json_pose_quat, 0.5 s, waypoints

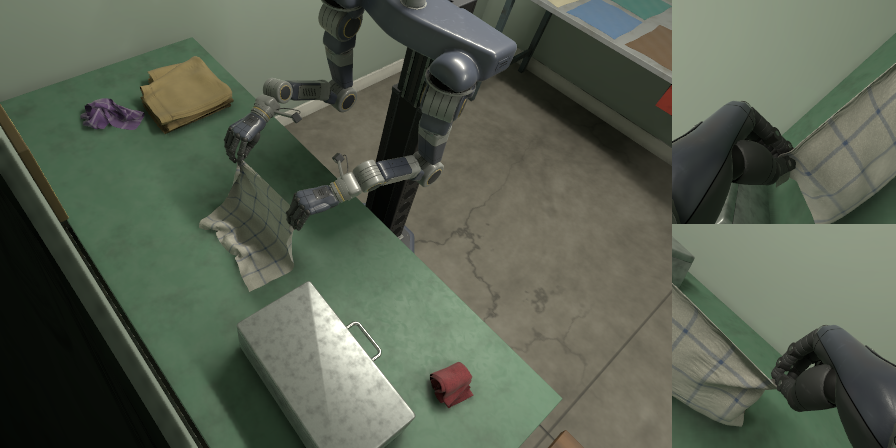R 497 -127 976, 48 15 -86, 82 27 51, 0, tips 16 50 120, 23 55 125, 3 55 124, -13 52 122, -28 54 110. L 497 132 975, 48 -15 -86, -82 26 -51, 0, tips 14 -42 125, 22 -50 126, 4 -49 125, -13 -47 122, -28 -49 109. Base. Camera 986 754 2041, -43 -41 -80, -77 63 10
{"right": {"position": [0.497, -0.127, 0.976], "rotation": [0.155, 0.566, 0.781, 0.212], "gripper": 0.000, "thumb": [0.016, 0.050, 0.120], "index": [0.023, 0.055, 0.125], "middle": [0.003, 0.055, 0.124], "ring": [-0.013, 0.052, 0.122], "little": [-0.028, 0.054, 0.110]}, "left": {"position": [0.497, 0.132, 0.975], "rotation": [0.158, -0.571, 0.778, -0.209], "gripper": 0.000, "thumb": [0.014, -0.042, 0.125], "index": [0.022, -0.050, 0.126], "middle": [0.004, -0.049, 0.125], "ring": [-0.013, -0.047, 0.122], "little": [-0.028, -0.049, 0.109]}, "base": [0.000, 0.000, 0.000]}

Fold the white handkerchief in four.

{"right": {"position": [0.464, -0.128, 0.950], "thumb": [0.019, 0.065, 0.112], "index": [0.020, 0.042, 0.119], "middle": [0.004, 0.049, 0.121]}, "left": {"position": [0.463, 0.131, 0.949], "thumb": [0.019, -0.073, 0.110], "index": [0.019, -0.033, 0.118], "middle": [0.005, -0.040, 0.121], "ring": [-0.013, -0.048, 0.122]}, "base": [0.000, 0.001, 0.000]}
